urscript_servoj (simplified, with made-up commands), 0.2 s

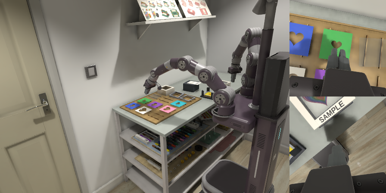R joints 43 -9 21 124 3 38 -16, 270 -372 914, 9 -5 -99, -48 -88 -1, 0. L joints 7 42 14 60 7 30 -11, 697 253 901, 55 1 -83, 1 -100 0, 5. Torso joints 579. Base. Camera -432 1190 1445, 72 -58 -37, -65 -75 -8
right: servoj([0.7441, -0.1525, 0.3586, 2.1666, 0.0496, 0.6678, -0.2799])
right: rq_move(255)
left: servoj([0.1215, 0.7383, 0.2498, 1.0475, 0.1188, 0.5233, -0.1936])
left: rq_move(241)
set_torso([0.579])
set_base([0.000, 0.000, 0.0000])

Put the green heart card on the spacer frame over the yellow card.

left: servoj([0.1183, 0.8598, 0.2135, 0.9385, 0.1112, 0.5436, -0.1833])
left: rq_move(234)
